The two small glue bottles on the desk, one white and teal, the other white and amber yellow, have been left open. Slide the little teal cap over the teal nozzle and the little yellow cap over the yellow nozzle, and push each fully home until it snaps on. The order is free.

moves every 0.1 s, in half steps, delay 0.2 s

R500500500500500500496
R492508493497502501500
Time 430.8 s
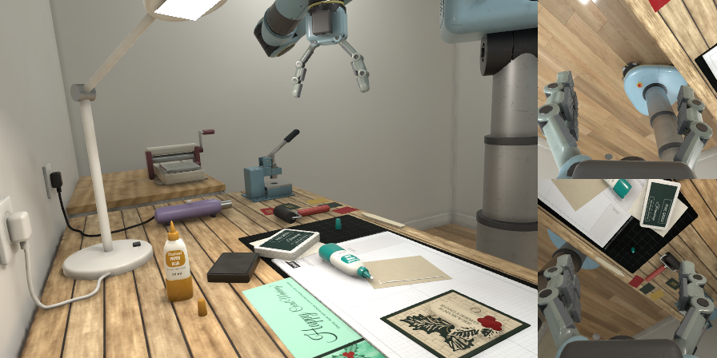C511 R528494429499600500407499536104e508452504 L649518323500600500407500536104e676485394

R482520480497506503489
R466538466493510506500
R454552453488512508488
R446560445486514510500
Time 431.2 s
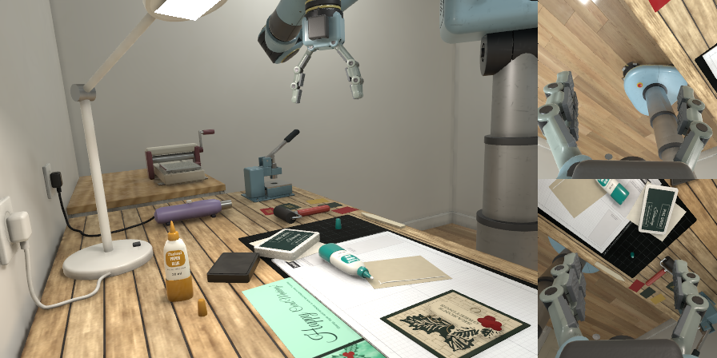C511 R526497426498600498408499539091e510456503 L649518323500600500407500536104e676485394

R444562440486514510489
R442564439485516511500
R442564439485516511489
R441562441485516511500
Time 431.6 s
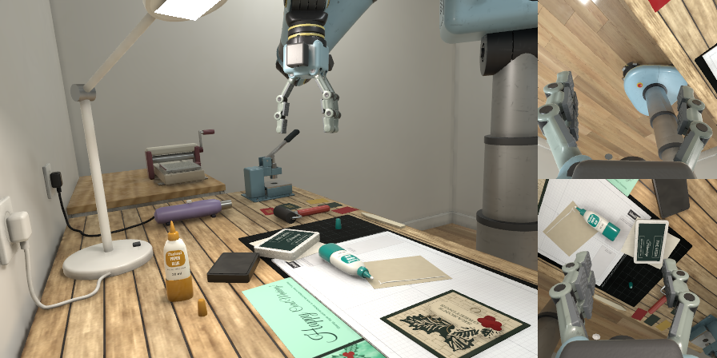C511 R514510414492599490412497548074e521471498 L649518323500600500407500536104e676485394

R441562441485516511489
R443564442485516511500
R444562440485516511488
R442562439485516511500
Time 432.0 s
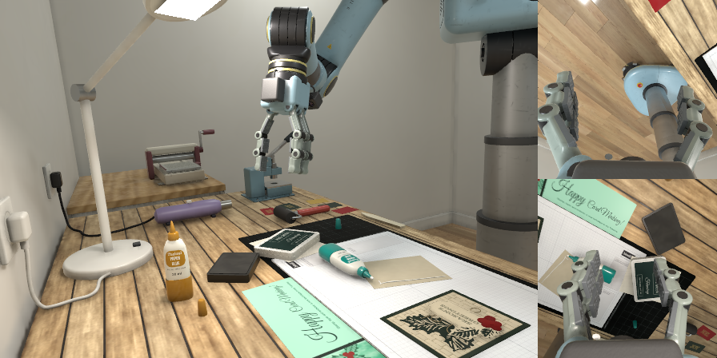C511 R501524401483597482419497559057e530481489 L649518323500600500407500536104e676485394

R441562441485514511488
R441562441485514511500
R443560442485516511490
R445560443485516511500
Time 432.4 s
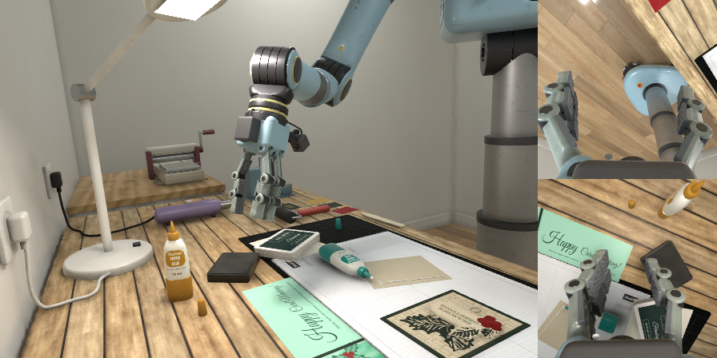C511 R488538389474593475426497567040e536485477 L649518323500600500407500536104e676485394

R444558445488516510495
R453548454488512508500
R466534466491510507500
R480520480493506506500
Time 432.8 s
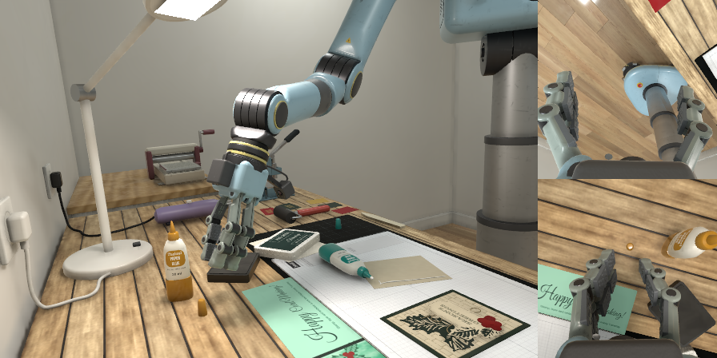C511 R476552377465589471434499576029e539485461 L649518323500600500407500536104e676485394

hold
hold
hold
R499500502
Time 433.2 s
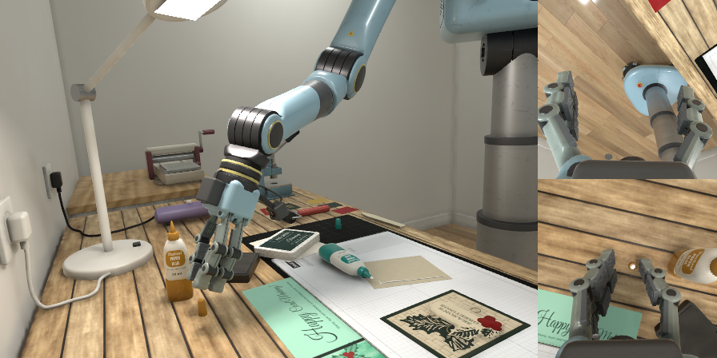C511 R472555373461587469437500578029e539483454 L649518323500600500407500536104e676485394

R497512503
R495526507
R497530507
R498528506
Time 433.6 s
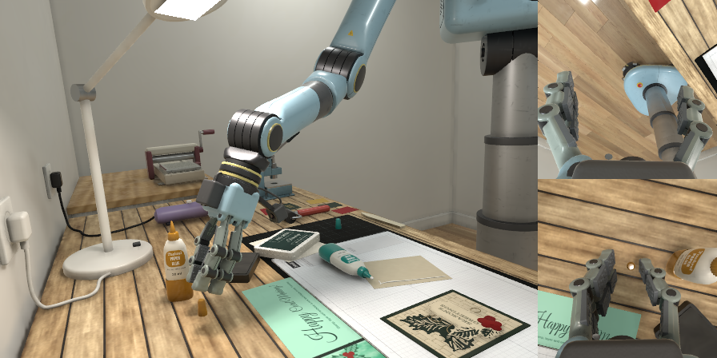C511 R472557374461586468437500578029e538483454 L649518323500600500407500536104e676485394

R500526504
R501520503
R502510501
R500502500
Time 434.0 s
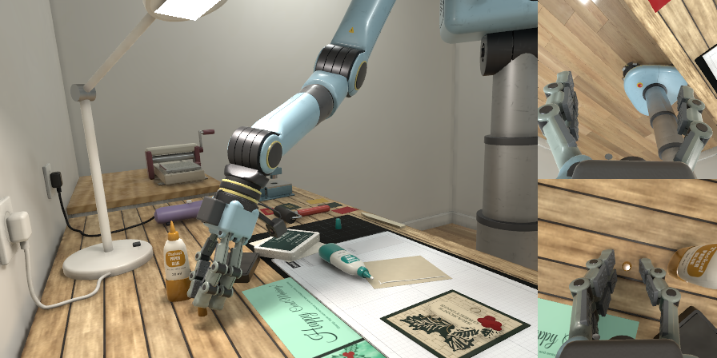C511 R472564375461587468437500578029e538482451 L649518323500600500407500536104e676485394

hold
R500500500500500500471
hold
hold
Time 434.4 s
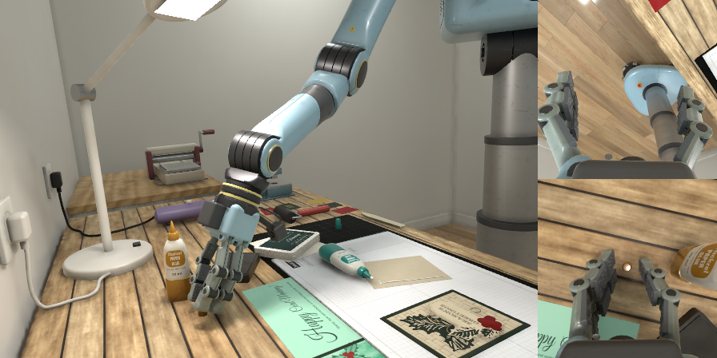C511 R472565375461586468437500578029e538481450 L649518323500600500407500536104e676485394

R501498503
hold
hold
hold
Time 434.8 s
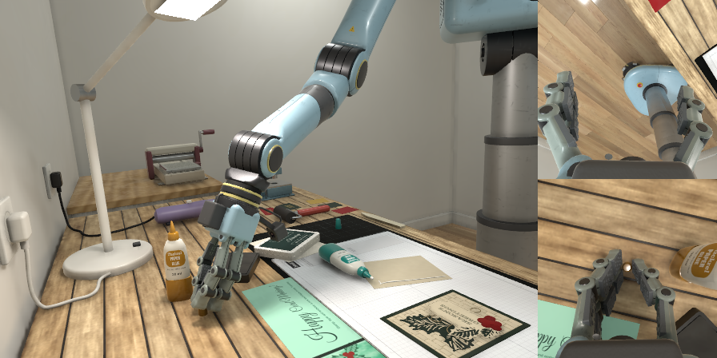C511 R472565375461586468437500578012e539481450 L649518323500600500407500536104e676485394

hold
R498478499
R497452501500496500500
R495428509500486500500
R492418516500476500500
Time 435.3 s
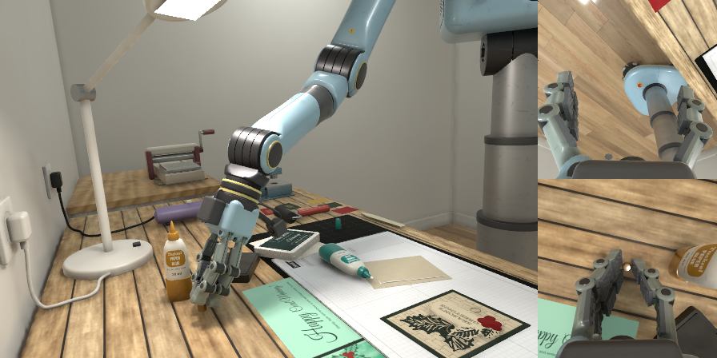C511 R471561375461586468437500577012e538482451 L649518323500600500407500536104e676485394

R489414517500468500500
R487418518501464498500
R486422520501464498500
R485424522500464500500
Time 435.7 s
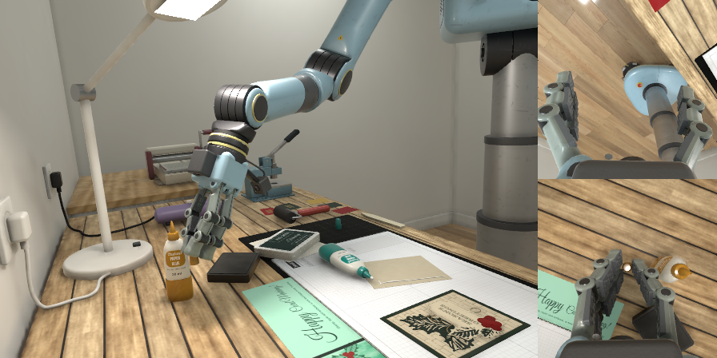C511 R470544378467586462423499564012e534482464 L649518323500600500407500536104e676485394

R479436533498466499500
R472452541498470499500
R469476542500480500500
R473494537500488500500
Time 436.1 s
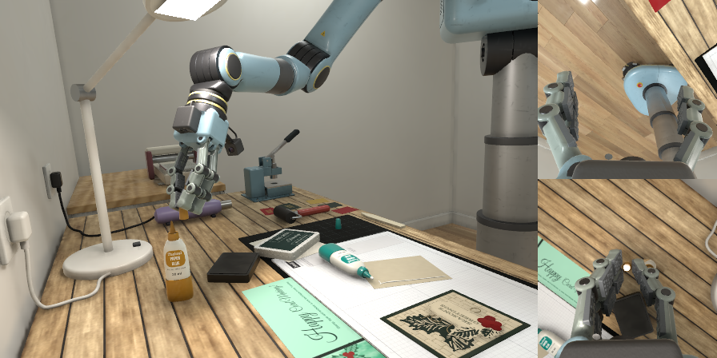C511 R466529384478586455410500543012e523476475 L649518323500600500407500536104e676485394

R486502520
R495500507
hold
hold
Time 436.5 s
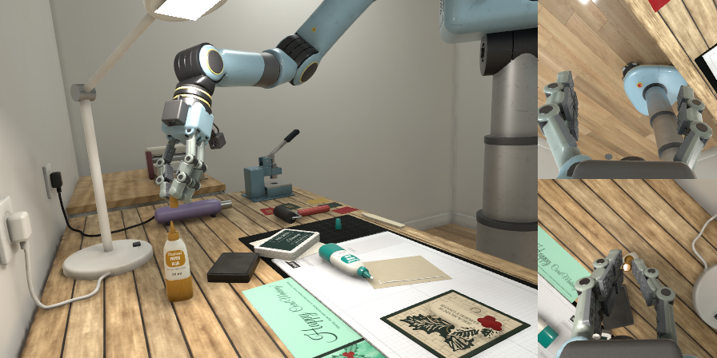C511 R461528390482586453407500536012e518471481 L649518323500600500407500536104e676485394

R497510497501500498500
R493522491
R495524492499500497500
R497520497
R499520502
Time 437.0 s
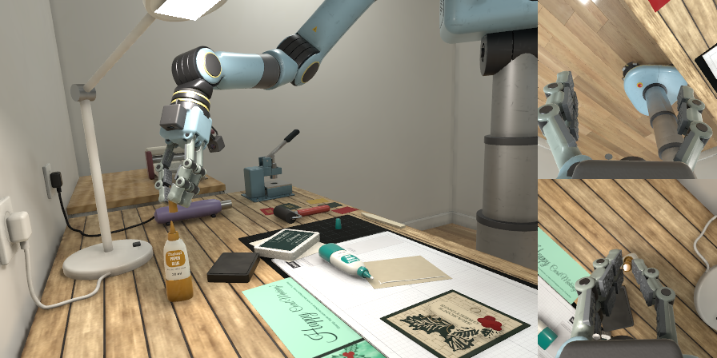C511 R461530389483587453407501536012e519472479 L649518323500600500407500536104e676485394

R499520502
R500520500
R500520500
R502520501
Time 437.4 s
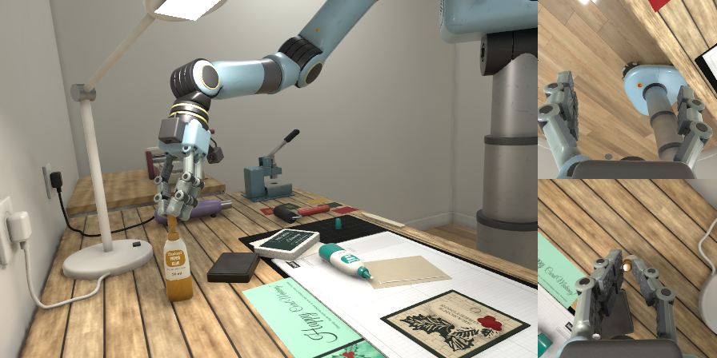C511 R460535389484587453407502535012e520473476 L649518323500600500407500536104e676485394

R501522503
R501530503
R501534503
R499534502 L496500499
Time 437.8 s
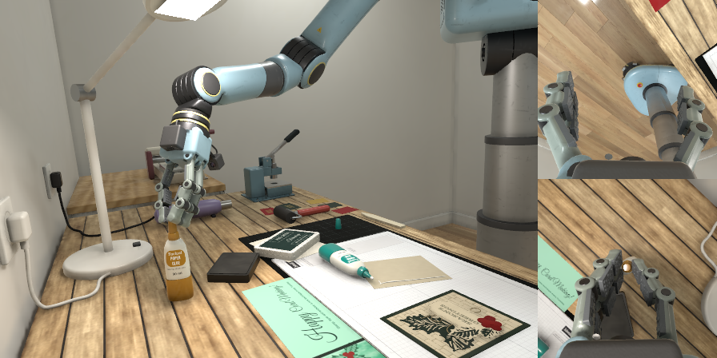C511 R460537388483586452406501535012e521474475 L650518324500600500407500536104e676485394

R499526502
R501510503
R501496503
R500484500
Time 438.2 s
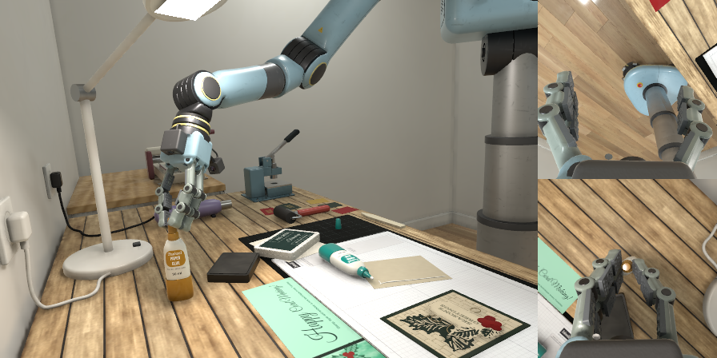C511 R460539388483586452406501535013e521474474 L650518324500600500407500536104e676485394

R500472500
R501478503
hold
hold
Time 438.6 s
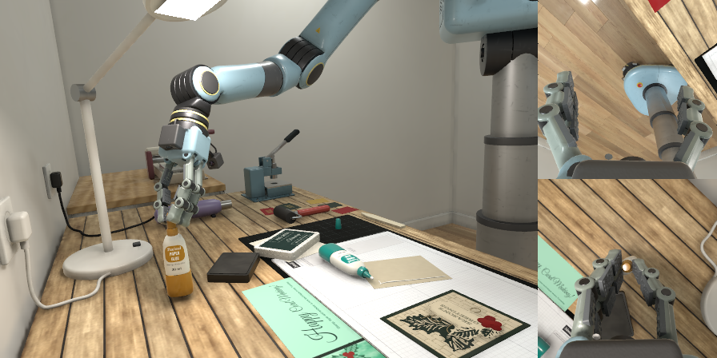C511 R460536388483587453407502536012e520473476 L649518323500600500407500536104e676485394

R500498500
hold
hold
hold
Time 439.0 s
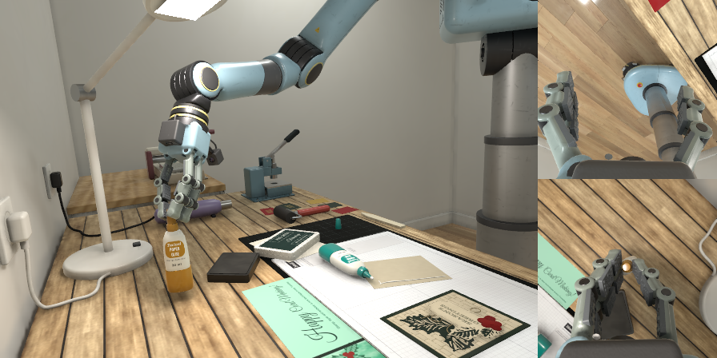C511 R460535388484587453407502536012e520473476 L649518323500600500407500536104e676485394

R500506500
R500514500
R502516501
R502514501500500500515
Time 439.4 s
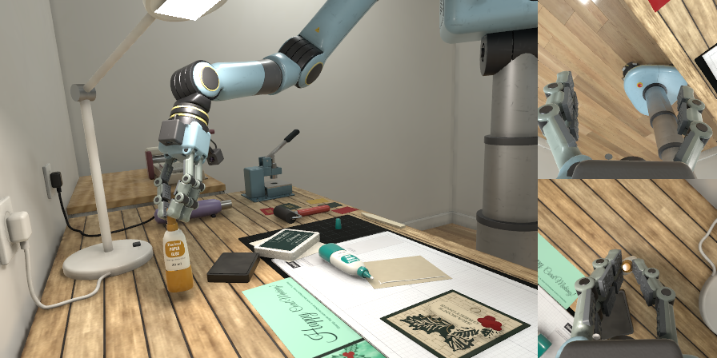C511 R460536389484587453407502536012e520473476 L649518323500600500407500536104e676485394

hold
R500502500
hold
R500496500
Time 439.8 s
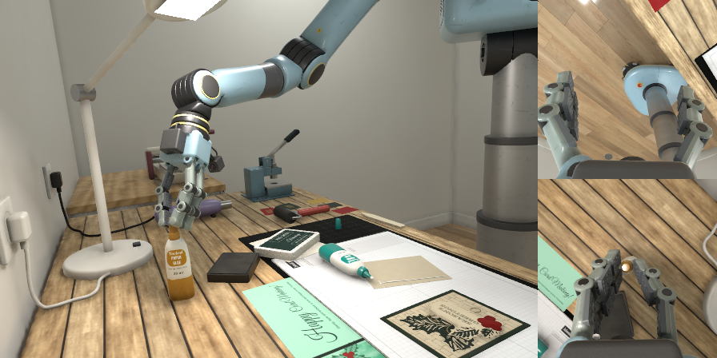C511 R460539388484587453407502536020e521474475 L649518323500600500407500536104e676485394

R500480500501500503500
R500464500
R498456495504500500500
R492460488507500498500
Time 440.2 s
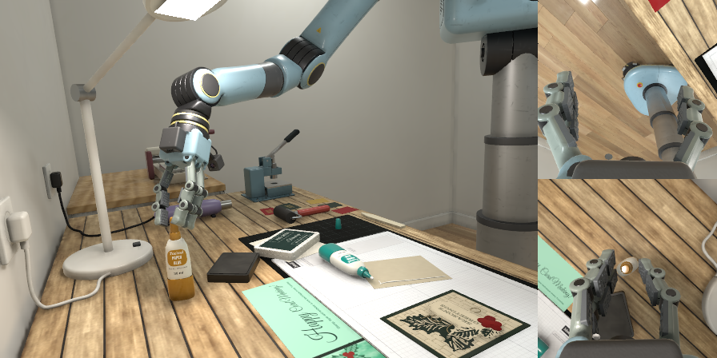C511 R460537388483587453407501536028e521474475 L649518323500600500407500536104e676485394

R486476480510500497500
R487492478512500496500
R492498486
R497500497
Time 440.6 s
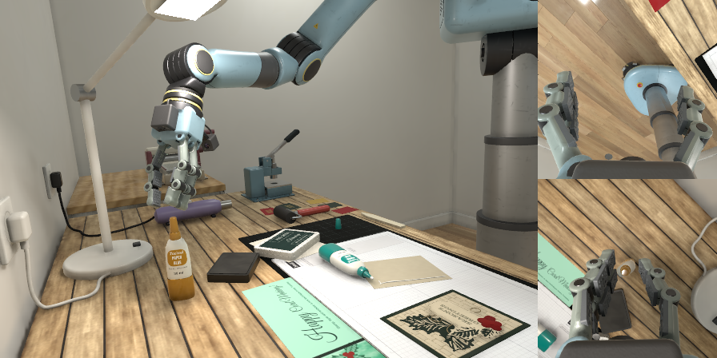C511 R458530386484589457407500536028e518471472 L649518323500600500407500536104e676485394

hold
R500498500500500500472
hold
hold
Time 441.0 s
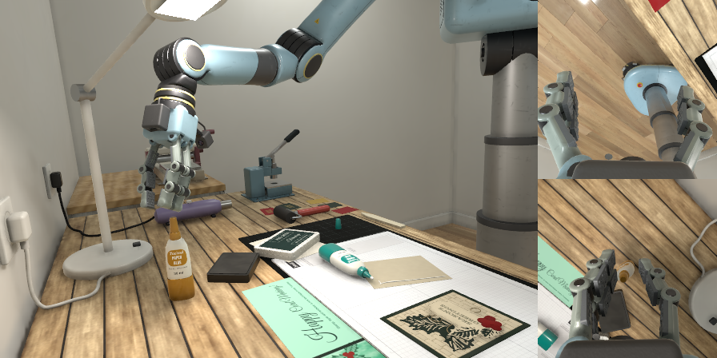C511 R457530384485591460407500536028e518471467 L649518323500600500407500536104e676485394

hold
hold
hold
R502500501
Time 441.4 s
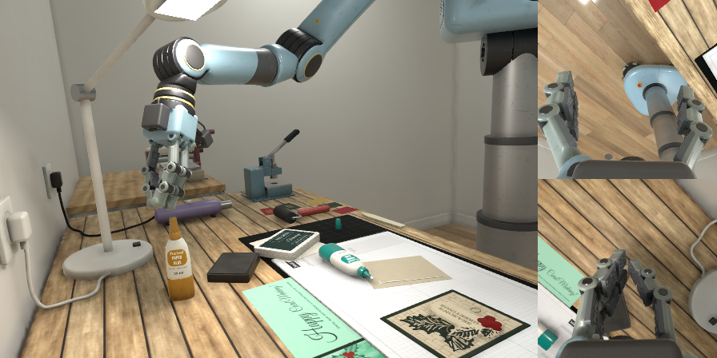C511 R457530384485591461407500536000e518471466 L649518323500600500407500536104e676485394

R502510501
R500520500
R500524500
R499524502
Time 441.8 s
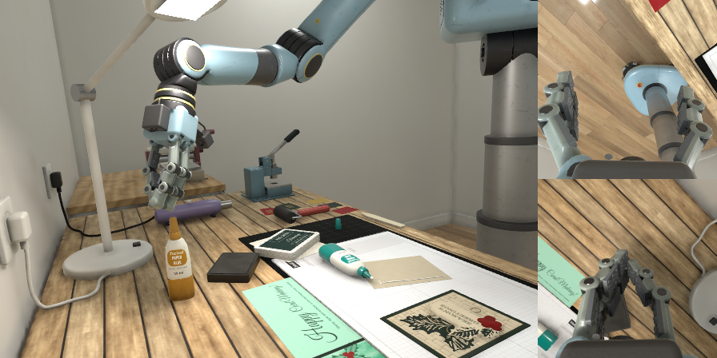C511 R457530384485591461407500536000e519471466 L649518323500600500407500536104e676485394

R501528503
R501536503
R501546503
R500554504503502499500
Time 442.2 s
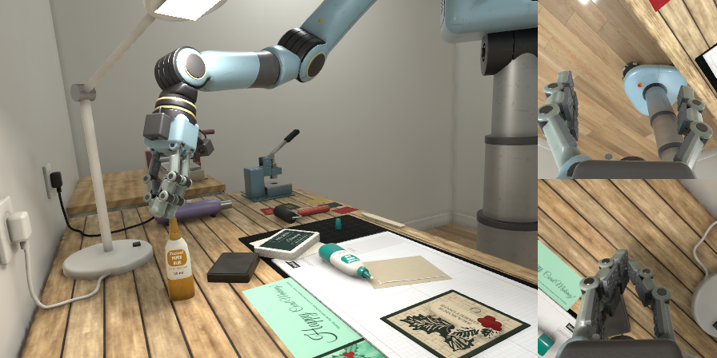C511 R457533384485590460407500536000e519471465 L650518324500600500407500536104e676485394

R502554505
R502550505
R503538503
R503524503
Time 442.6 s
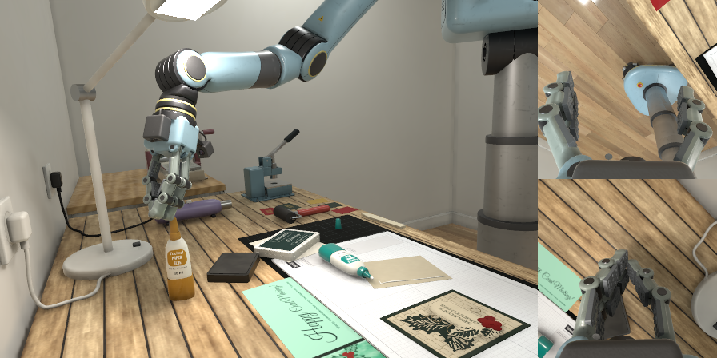C511 R457534384484590460407499536000e519471464 L650518324500600500407500536104e676485394

R503508503
R503494503
R503482503
R501474503
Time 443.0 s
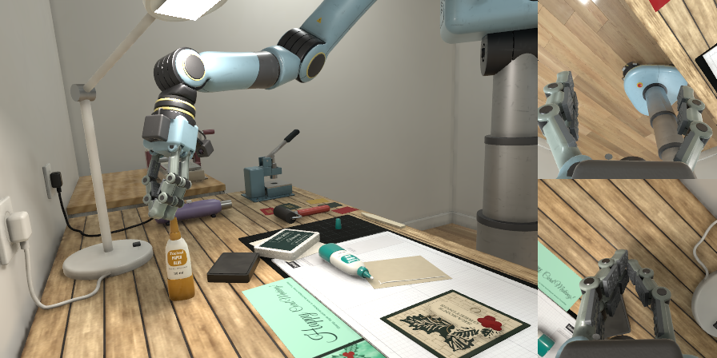C511 R457533384485591461407500536000e519471464 L649518323500600500407500536104e676485394

R499480502
hold
hold
hold
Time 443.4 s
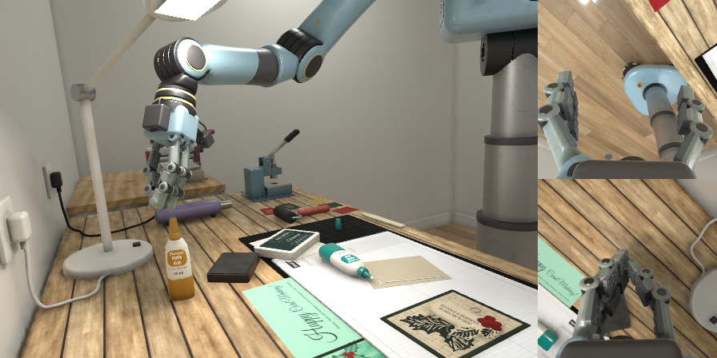C511 R457530384484591461407500536000e519471467 L649518323500600500407500536104e676485394

hold
hold
hold
hold
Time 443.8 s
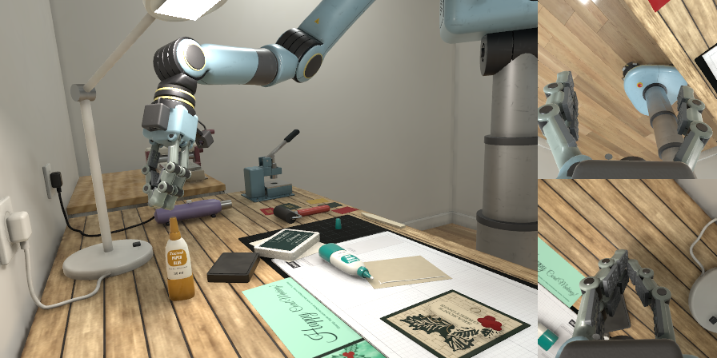C511 R457529384484591461407500536000e518471467 L649518323500600500407500536104e676485394

R509498510493498502525
R516500519488498504537
R515508523488500504500
R511514515490500503500
R506522507
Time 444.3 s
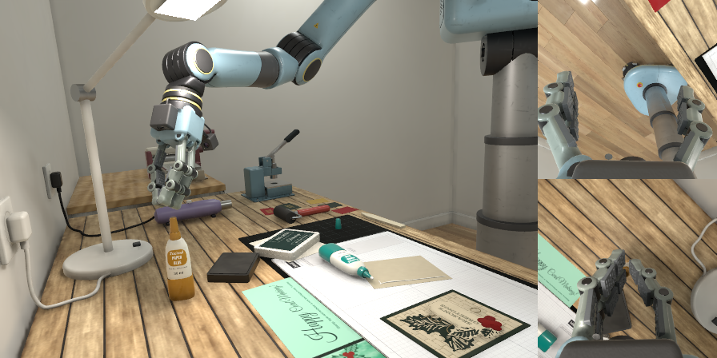C511 R459530387483588456407500536011e519472473 L649518323500600500407500536104e676485394

R503526503
R502526501
R500522500
R500512500
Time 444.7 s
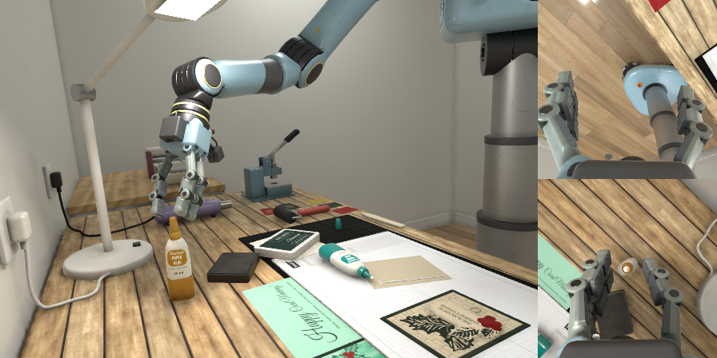C511 R460535388482587453407500536037e520473477 L649518323500600500407500536104e676485394

hold
R501500503
R501500503500500500463
hold
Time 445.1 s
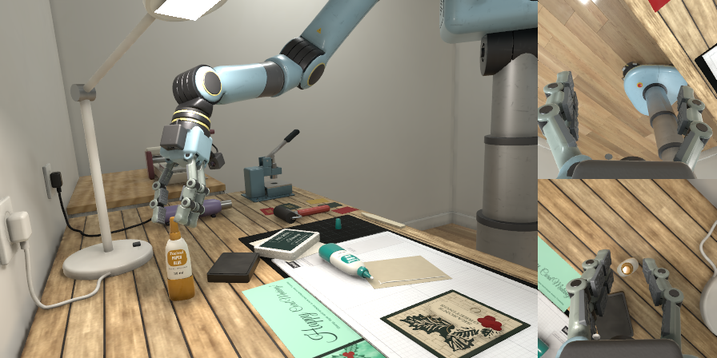C511 R460537388482587453407500536037e521474475 L649518323500600500407500536104e676485394

hold
hold
hold
R500498500
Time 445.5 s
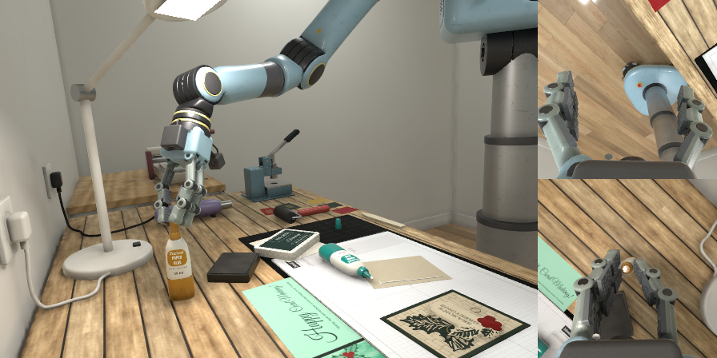C511 R460537388482587453407500536013e521474475 L649518323500600500407500536104e676485394

hold
R500492500
R500486500
hold
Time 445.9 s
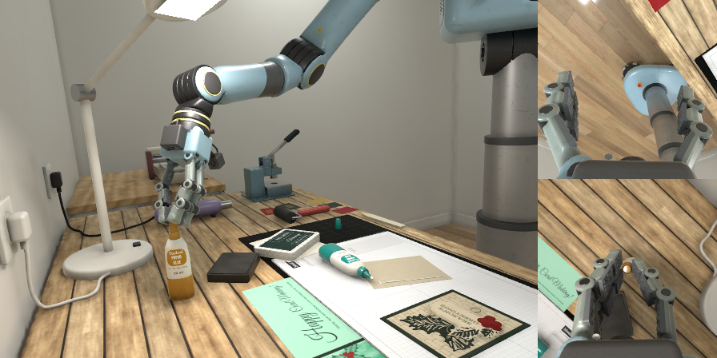C511 R460537388482587453407500536012e521474475 L649518323500600500407500536104e676485394

hold
hold
hold
R502502501
R502506501500500500525
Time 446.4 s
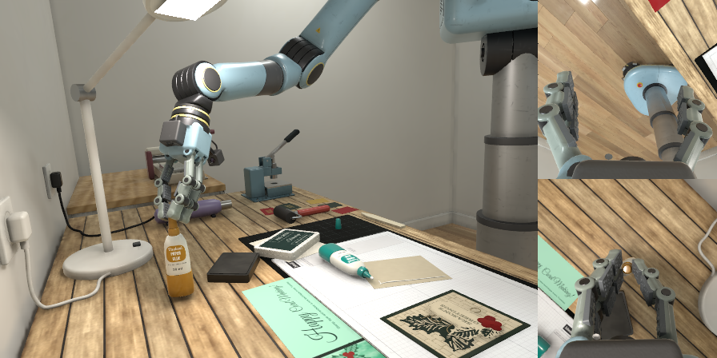C511 R460536388482587453407500536012e520474476 L649518323500600500407500536104e676485394

R500506500
hold
hold
hold
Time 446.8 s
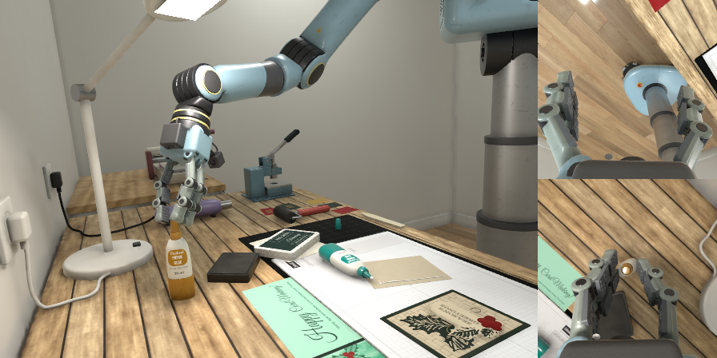C511 R460537388482587453407500536029e521474475 L649518323500600500407500536104e676485394

hold
R501496503
R507478509502498501500
R518462515504496500505
R541472516515490499500
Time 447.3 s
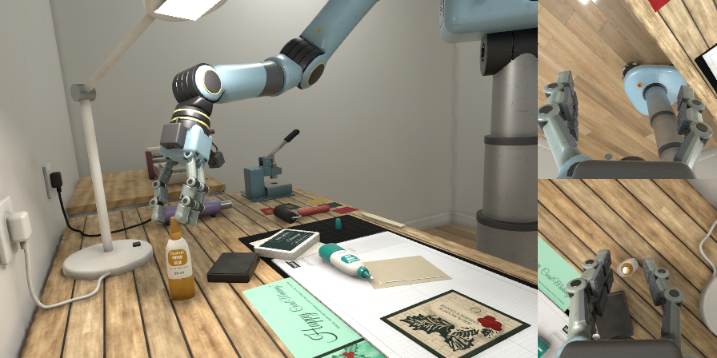C511 R460536388482587453407500536037e521474476 L649518323500600500407500536104e676485394

R562494513527484502508
R570510507532480501500
R570518503533480502504
R570522503533480502500
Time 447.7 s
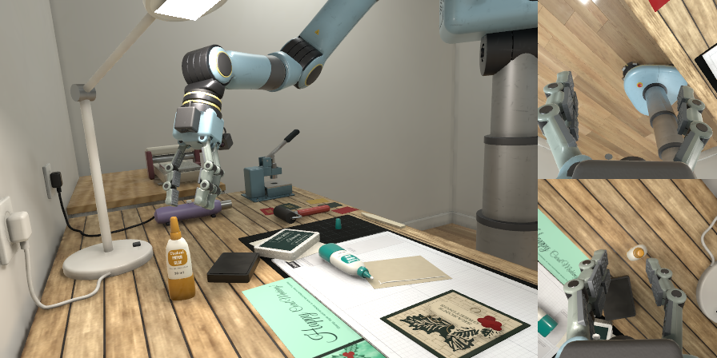C511 R468531391485591462404496529045e521474479 L649518324500600500407500536104e676485394

R571522504534480500504
R571522504534480500500
R570522501534480500504
R570522503533480502500
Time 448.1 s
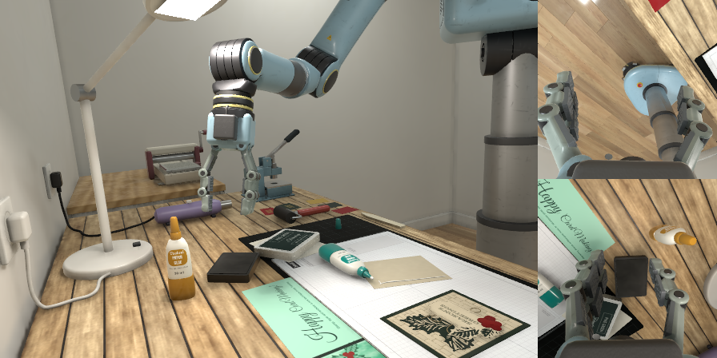C511 R483536392488598483401490513053e529480472 L649518323500600500407500536104e676485394

R571522504533478502504
R571522504534480500500
R571522504534480500504
R570520503533480502500
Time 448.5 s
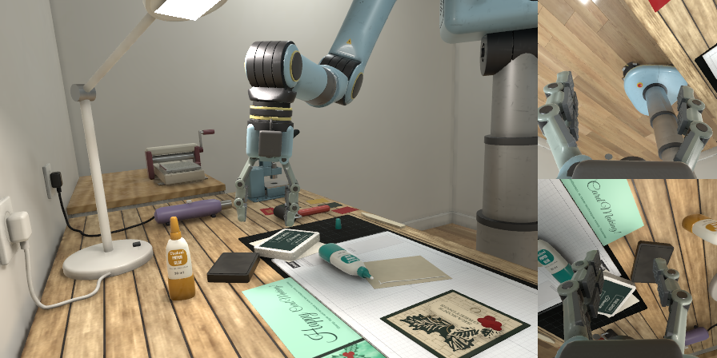C511 R498540393487599506401488495061e541486461 L649518323500600500407500536104e676485394

R570520503533480502504
R570520503533480502500
R568518502533480502504
R567518504533480502500
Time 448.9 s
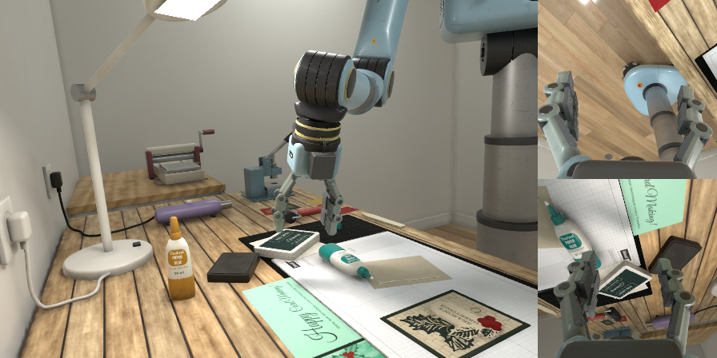C511 R513545393484595528403491477069e555489450 L649518323500600500407500536104e676485394

R563518503531482503500
R550514504523486500500
R533508502517490500500
R516504502
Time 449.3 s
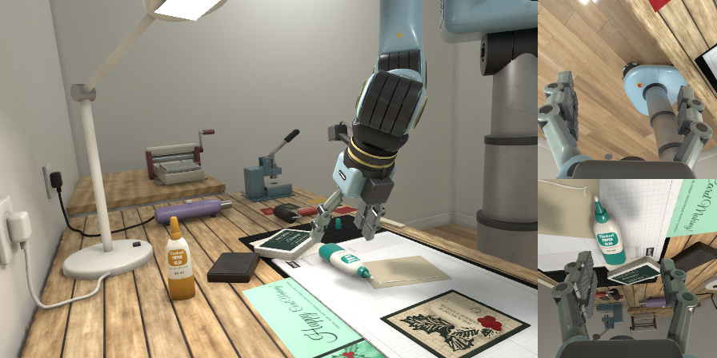C511 R527549394477585548408497462073e567487440 L649518323500600500407500536104e676485394

R506502500
hold
hold
R498518512
